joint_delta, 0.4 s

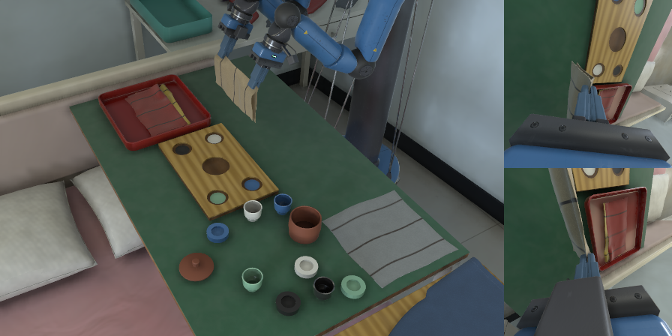R joints -27 10 121 -12 -106 -71, 509 -48 179, 47 1 -88, 88 3 47, 2. L joints -12 5 128 -6 -106 -79, 503 149 178, 47 1 -88, 88 3 47, 3. Torso joints 637. Base. Camera 1171 1362 1097, -36 -65 -67, -88 47 2

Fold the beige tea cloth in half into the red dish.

R497500499498500501498 L502499501502501499501 B500500500
